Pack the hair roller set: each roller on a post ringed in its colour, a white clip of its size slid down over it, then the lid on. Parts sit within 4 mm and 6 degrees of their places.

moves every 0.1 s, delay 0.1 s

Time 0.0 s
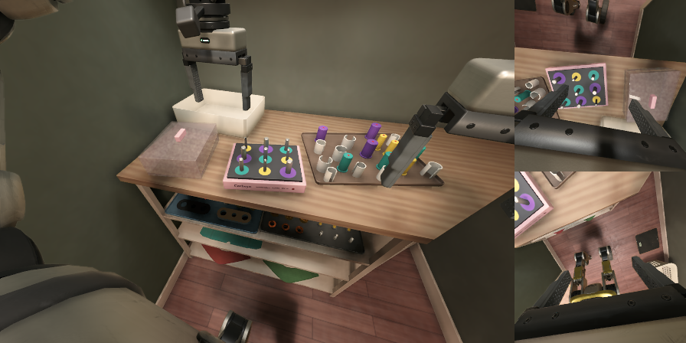C544 R554541282500600500593500462110e611499241 L479540347500600500407500538110e417497312 E522544

hold
B500500497
B500500491
B500500481
B500500471
L501500500 B500500462
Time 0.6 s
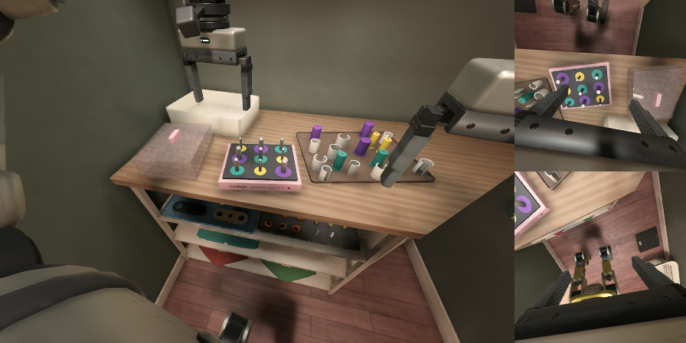C544 R554541282500600500593500462110e611499241 L479540347500600500407500538110e417497312 E522544

B500500454
R501500499 L501500500 B500500447
B500500440
B500500434
L501500500 B500500429
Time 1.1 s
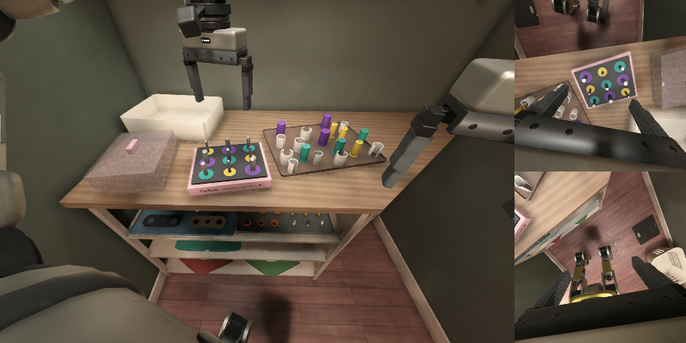C544 R554541282500600500593500462110e611499240 L480540347500600500407500538110e417497312 E522544

B500500426
B500500423
B500500421
B500500420
B500500421
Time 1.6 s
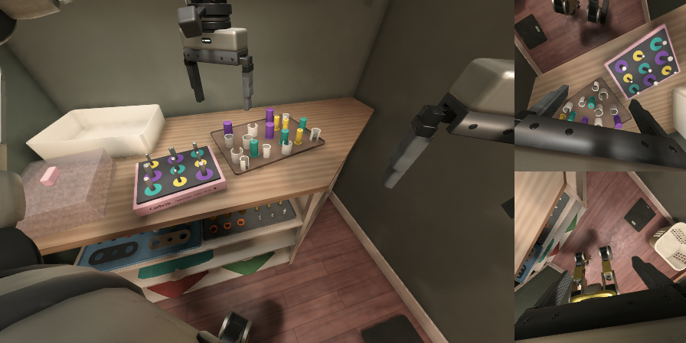C544 R554541282500600500593500462110e611499240 L480540347500600500407500538110e417497312 E522544

B500500424
B500500427
B500500430
B500500435
B500500442
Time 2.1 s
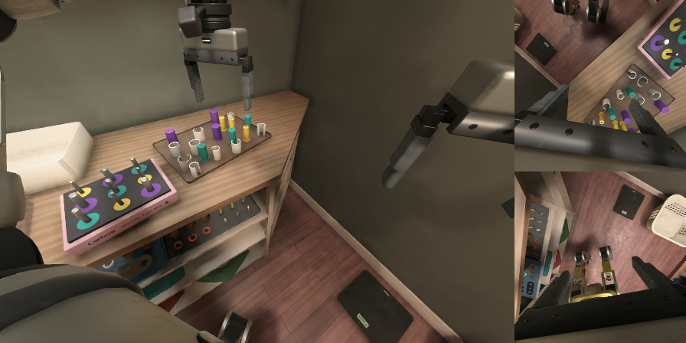C544 R554541282500600500593500462110e611499243 L480540347500600500407500538110e415497310 E522544

B500500449
L499500500 B500500456
B500500465
L499500500 B500500474
R499500501 B500500483
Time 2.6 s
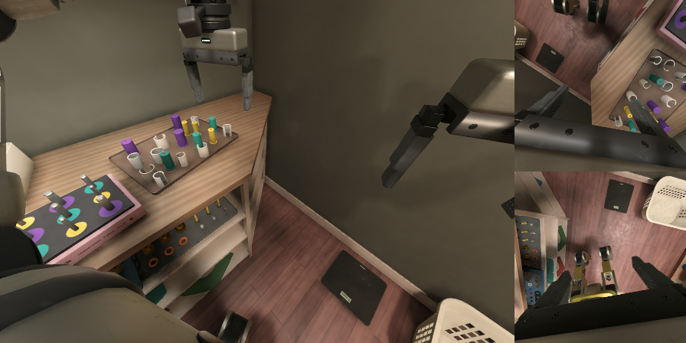C544 R554541282500600500593500462110e611499240 L480540347500600500407500538110e417497312 E522544

L498500500 B500500492
L499500500 B504500499
B513500501
B525500500
B536500500
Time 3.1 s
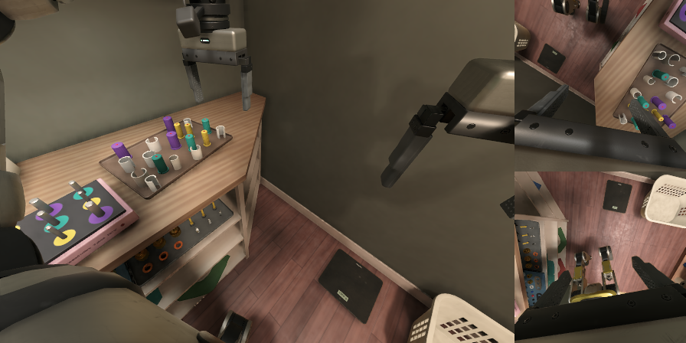C543 R554541282500600500593500462110e611499241 L479540347500600500407500538110e417497313 E522544

B545500500
B552500500
B558500500
B562500500
B565500500
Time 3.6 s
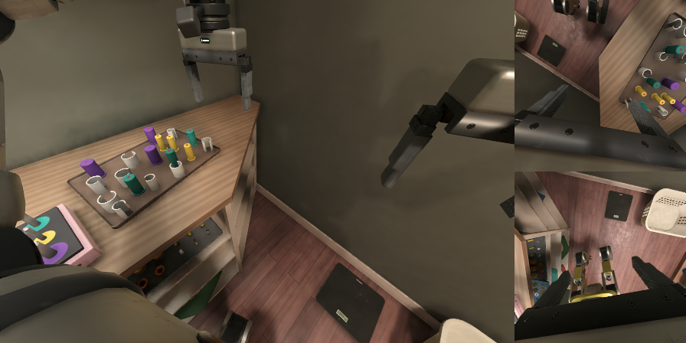C544 R554541282500600500593500462110e611499241 L479540347500600500407500538110e417497312 E522544

L500500500 B565500500
B564500501
B560500501
B555500500
B549500500
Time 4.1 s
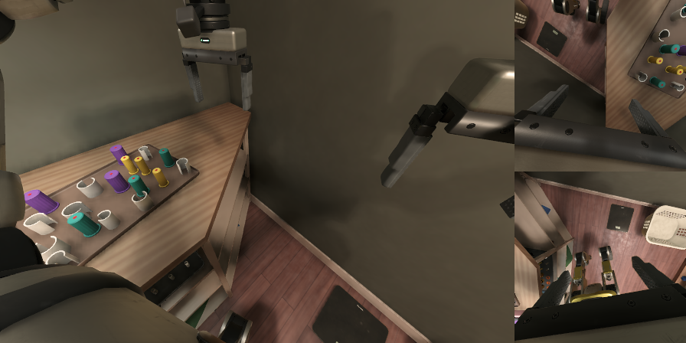C544 R554541282500600500593500462110e611499240 L479540347500600500407500538110e417497312 E522544

B541500500
B531500500
B520500500
B509500500
B502500503
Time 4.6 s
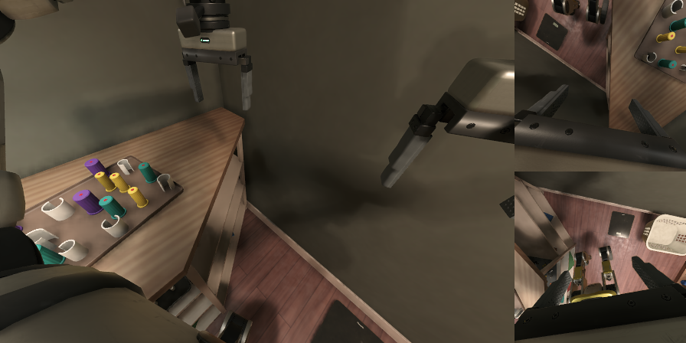C544 R554541282500600500593500462110e611499240 L479540347500600500407500538110e417497312 E522544

B499500511
B500500522
R499500501 B500500532
L499500501 B501500541
L498500500 B501500550
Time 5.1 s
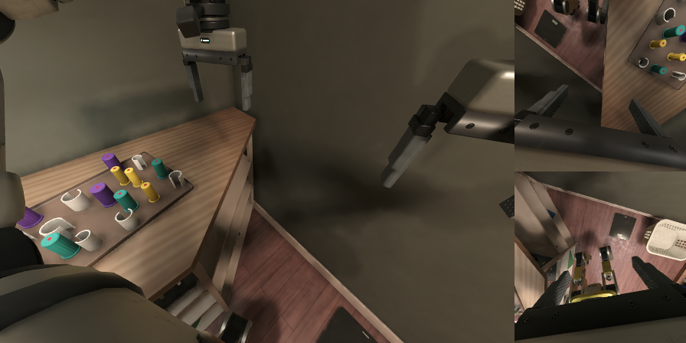C544 R553541283500600500593500462110e611499241 L479540347500600500407500538110e417497312 E522544

B500500557
B500500564
B500500569
B500500573
B500500576
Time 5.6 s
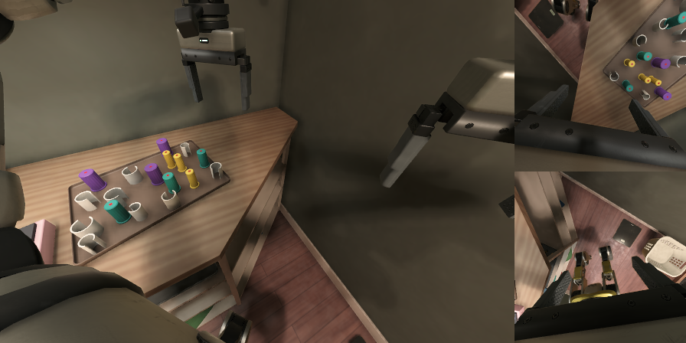C544 R553541283500600500593500462110e611499238 L479540347500600500407500538110e419497314 E522544

R499500500 L499500499 B500500578
B500500579
B500500577
B500500575
B500500571
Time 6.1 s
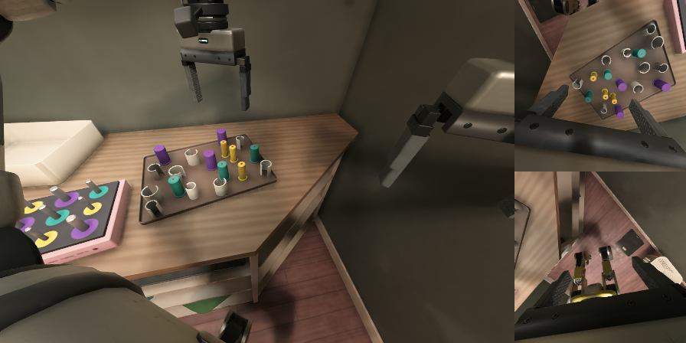C544 R553541283500600500593500462110e611499241 L479540346500600500407500538110e416497312 E522544

B500500566
L501500500 B500500559
R501500500 B500500552
B500500544
B500500535
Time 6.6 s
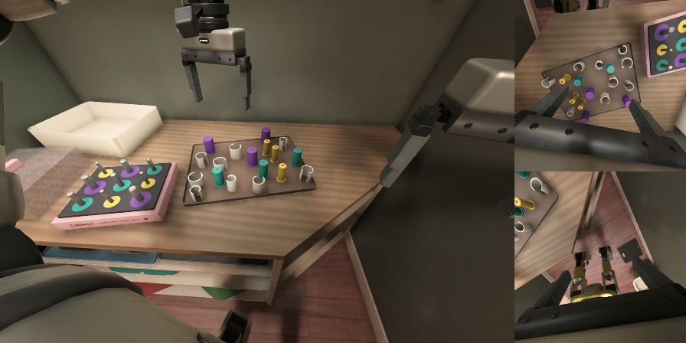C544 R553541283500600500593500462110e611499241 L479540347500600500407500538110e417497312 E522544

L501500500 B500500525
R501500499 B500500515
hold
L501500500
hold
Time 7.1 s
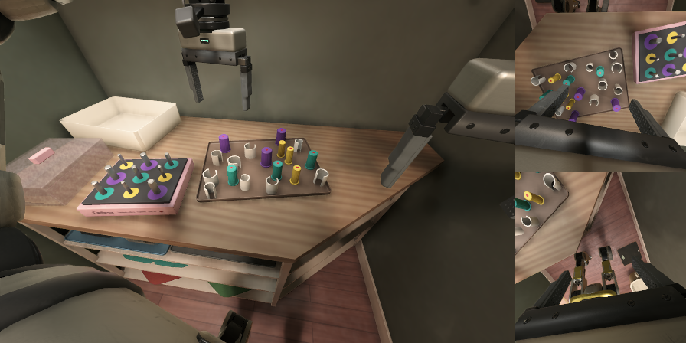C544 R554541282500600500593500462110e611499241 L479540347500600500407500538110e417497312 E522544

hold
hold
E503499
E521491
E548478
E573467
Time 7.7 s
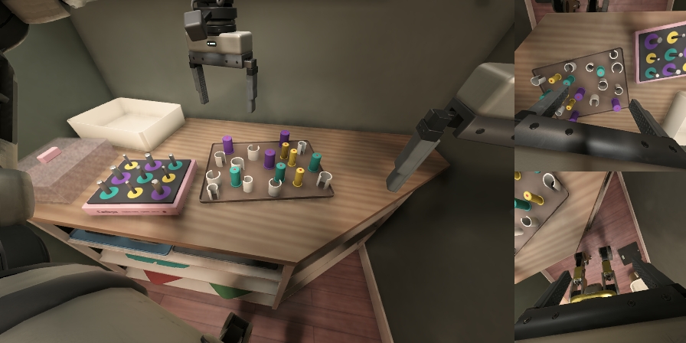C542 R558542278500600500589500455110e612500232 L488541347500600500411500545110e424498318 E526542

E580464
E564472
hold
hold
hold
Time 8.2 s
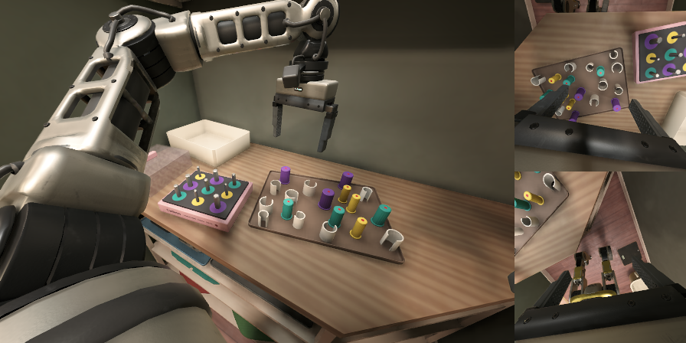C534 R569545257500600500572500430110e607503196 L524544344500600500428500570110e453501335 E544534

hold
hold
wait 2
L508505502500500500460
L517510504501498499460
L527518507502494498460
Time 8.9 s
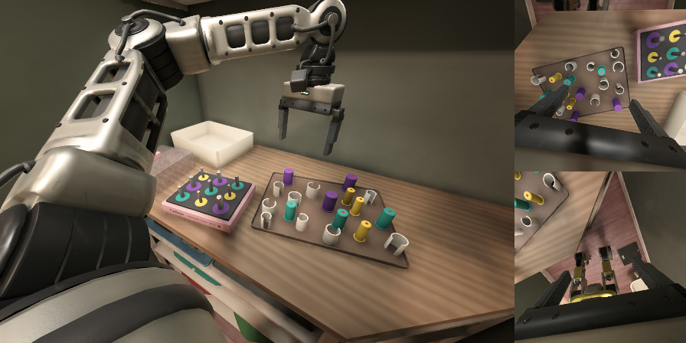C534 R569545256500600500571500430110e607503196 L528546344501600500428500569080e457501336 E544534

L535525509503489497460
L539529511505486497500
L539529511506485496500
L539529511506484496500e534505497
L539530512506483496500
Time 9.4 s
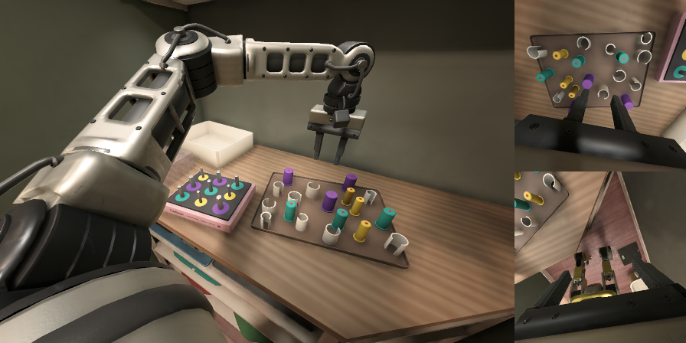C534 R569545256500600500571500430110e607503196 L549561350505599510413500549040e474504336 E544534

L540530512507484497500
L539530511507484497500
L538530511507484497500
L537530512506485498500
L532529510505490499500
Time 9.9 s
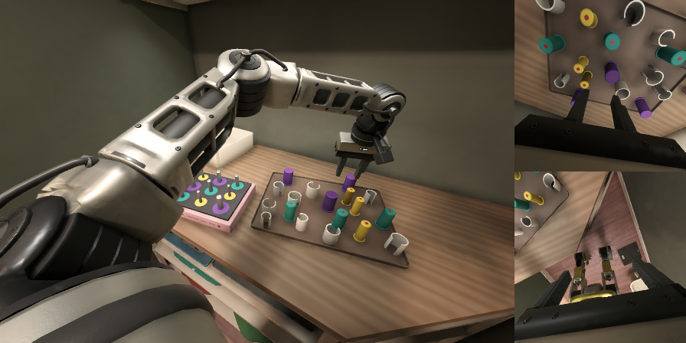C534 R569544256500600500571500430110e607503196 L570577356504597523402499521040e497513330 E544534

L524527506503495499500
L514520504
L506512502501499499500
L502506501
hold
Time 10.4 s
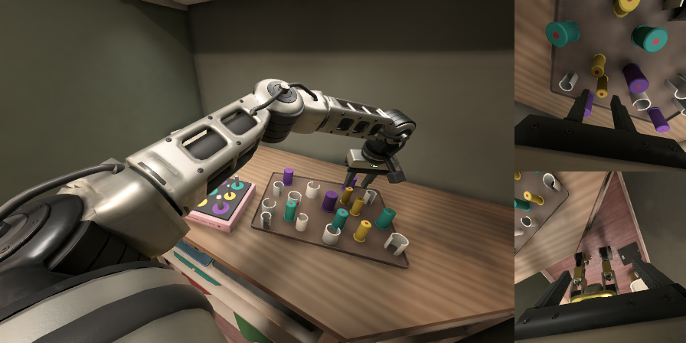C534 R569544256500600500571500430110e607503196 L577587358504597526401500515040e506521327 E544534

hold
hold
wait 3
L496498504497494500500
L492496507495486500500
L491497507493479500500
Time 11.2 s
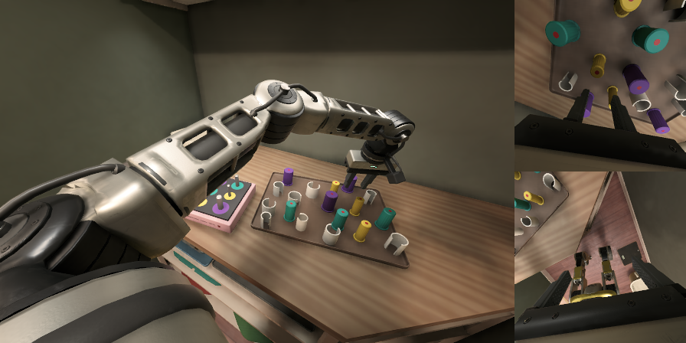C534 R569544256500600500571500430110e607503196 L576586359502597523400500509040e506521327 E544534

L493499504491474500500
L494499503491472499500
L495499504491472498500
L495499504491472496500
L495500504492472496500
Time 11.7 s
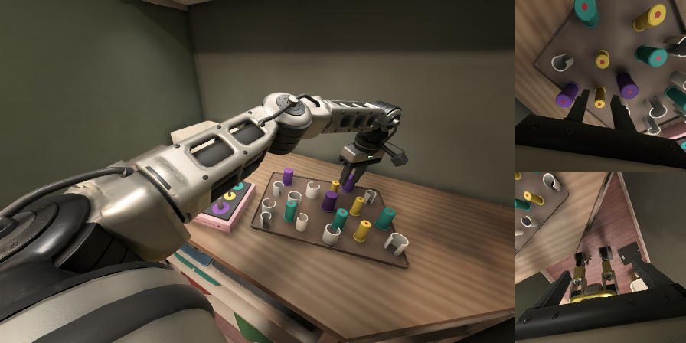C534 R569544256500600500571500430110e607503196 L572585362497600506408500460040e510527325 E544534

L496499505493472495500
L497500504493472494500
L496499505494472493500
L497499506494472492500
L497499506495472491500e474491517
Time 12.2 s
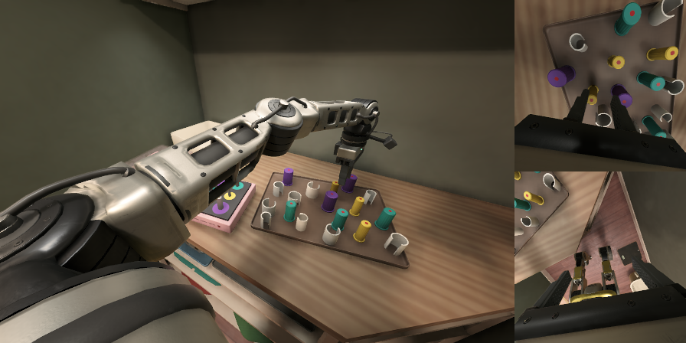C534 R569544256500600500571500430110e607503196 L570585364509599494442500418040e502527330 E544534

L497499507496472492500
L495500509497475493500
L493502511498481494500
L493504510500489496500
L494505507
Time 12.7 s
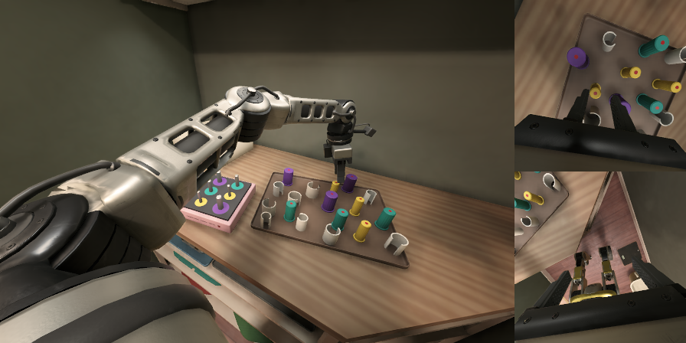C534 R569544256500600500571500430110e607503196 L567585369525597496483500401040e490524337 E544534

L497504503
hold
hold
L500500500
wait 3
L502508500499500500500
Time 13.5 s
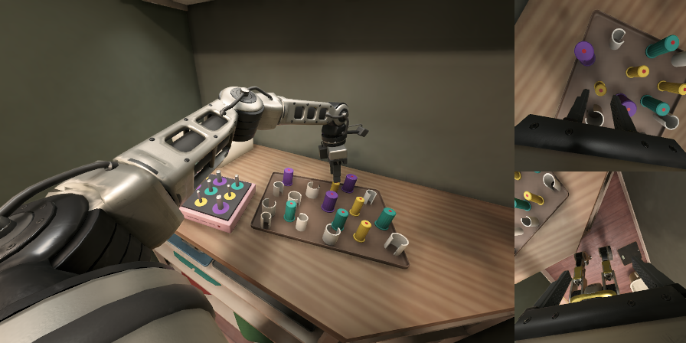C534 R569544256500600500571500430110e607503196 L566587370526597496484500401040e490524337 E544534

L504516500
L506522499
L506523499
L505518499
L503511500
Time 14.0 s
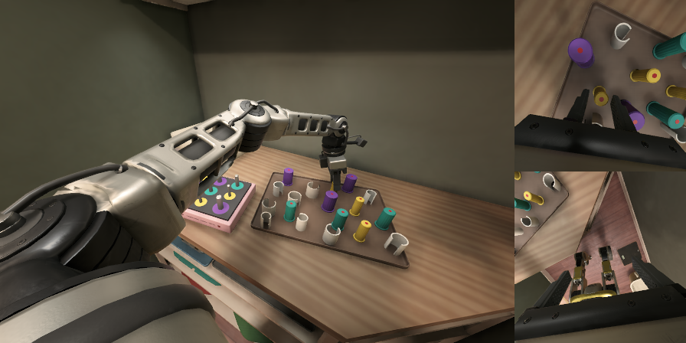C534 R569544256500600500571500430110e607503196 L569597370526597495484499401040e494531336 E544534

L501505500
hold
hold
L500500500500500501481
hold
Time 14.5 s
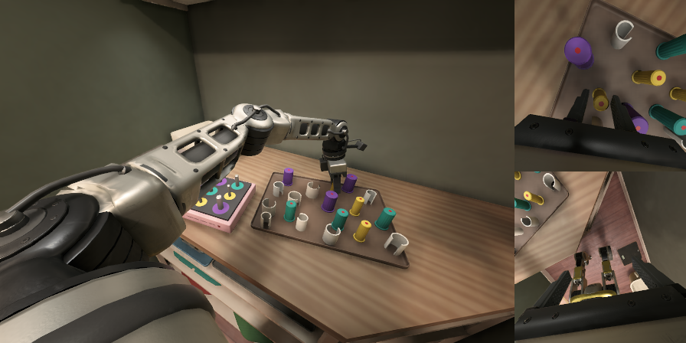C534 R569544256500600500571500430110e607503196 L569598370525597495484499401025e495532335 E544534

L500501500500500500500
hold
L500499500
L500490500
L499478500
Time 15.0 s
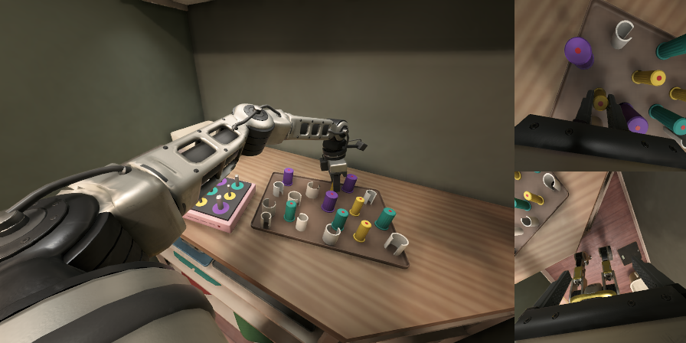C534 R569545256500600500571500430110e607503196 L569597370525597495484499401024e495531335 E544534

L493464501500499500500
L483458503500498500500
L469464504500496500500
L456476505500493500500e451475511
L449486506500491500500
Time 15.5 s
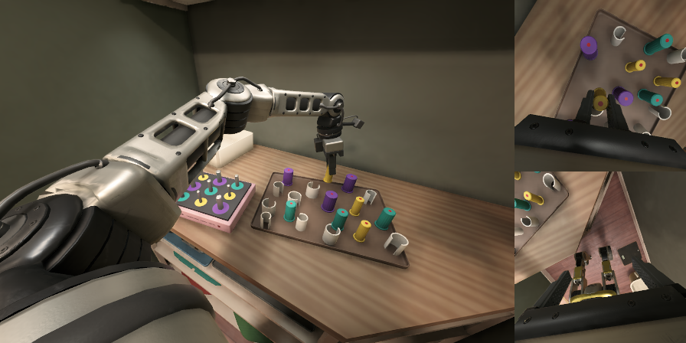C534 R569545256500600500571500430110e607503196 L556579372526597498491500400024e478518340 E544534

L447491506499491500500
L446494506499491500500
L446494506500491500500
L446493506500490501500
L447493506499490501500
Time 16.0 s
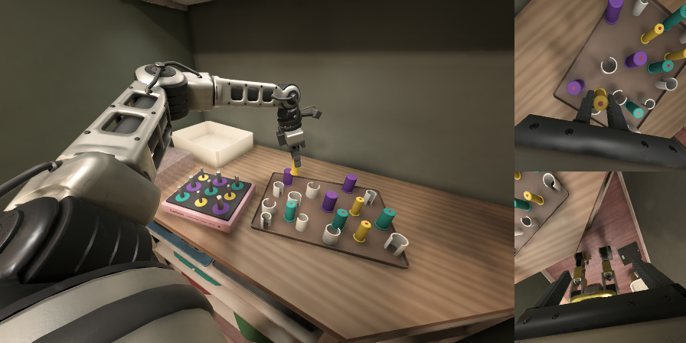C534 R569545256500600500571500430110e607503196 L527575375526597502509500400024e449515340 E544534

L447494507499491500500
L446494507500491500500
L446493507500491501500
L446493507500490501500
L446493507500490501500
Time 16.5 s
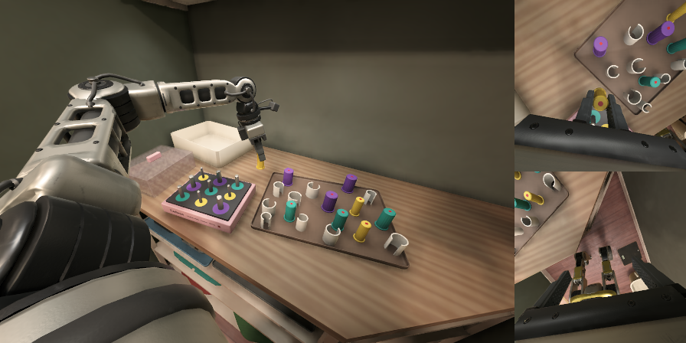C534 R569545256500600500571500430110e607503196 L497571379525597507527500404024e424523333 E544534

L446493507500491500500
L446493507500491500500
L447494507500491501500
L447494506499491501500
L447494507500493501500
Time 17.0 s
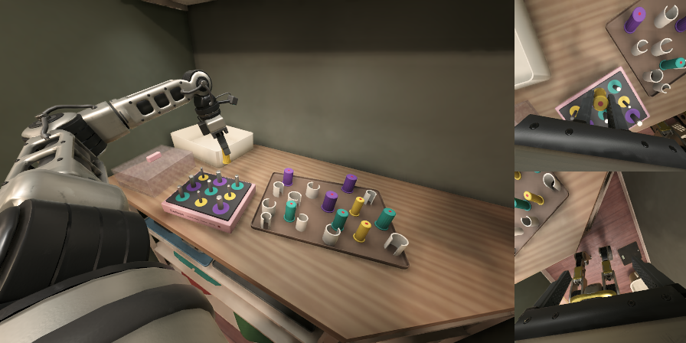C534 R569545256500600500571500430110e607503196 L467568383524597511544499410024e409535324 E544534

L451497506500495501500
L459501505
L474504504
L487507502
L495505501
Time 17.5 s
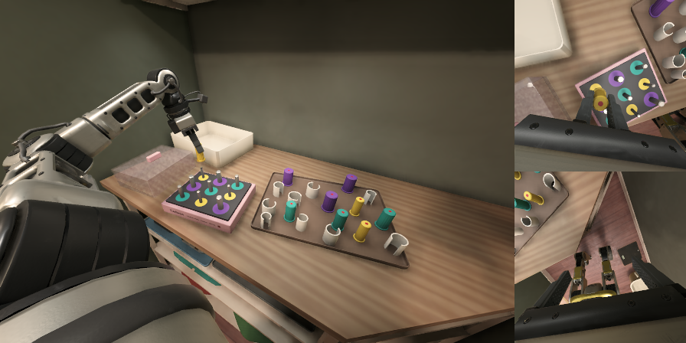C534 R569545256500600500571500430110e607503196 L449569385523597512548499412024e405541319 E544534

hold
hold
hold
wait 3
L500507500e500506499
L500513500
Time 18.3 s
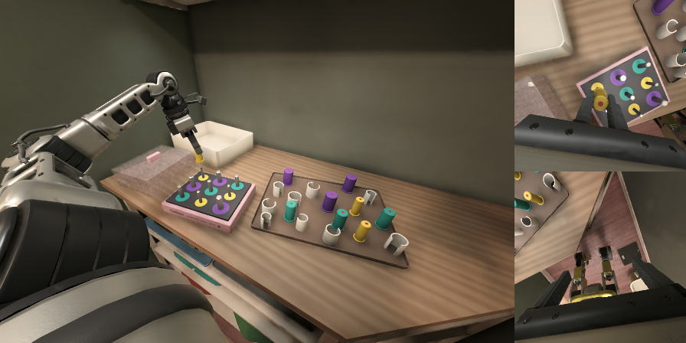C534 R569545256500600500571500430110e607503196 L448569385522597512548500412024e405542319 E544534

L500516500
L499517499
L499518500
L500520500
L500523499
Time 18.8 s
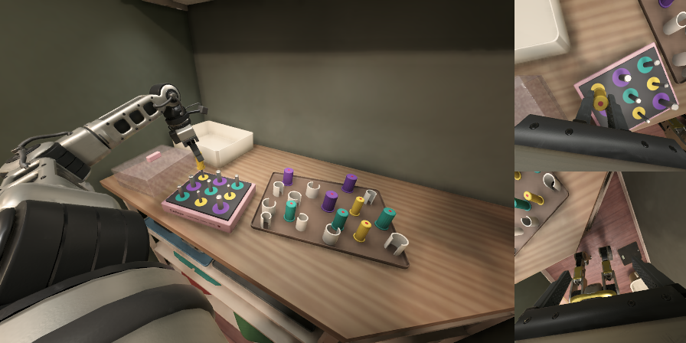C534 R569544256500600500571500430110e607503196 L448578385522597512548500412024e403544317 E544534

L500522500
L500518500
L500512500
L500506499
hold
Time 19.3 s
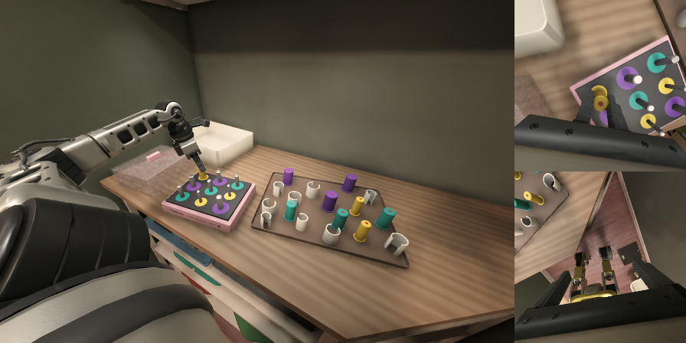C534 R569544256500600500571500430110e607503196 L448587385523597512548500412024e403545315 E544534

L500502500
hold
L500500500500500500500
hold
hold
hold
L500500500500500500510
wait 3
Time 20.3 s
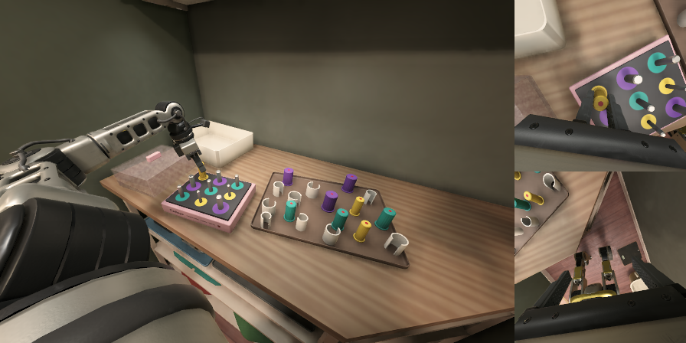C534 R569544256500600500571500430110e607503196 L448587385522597513548500412024e402545315 E544534

hold
hold
hold
L500492500
L501481500
L505467500
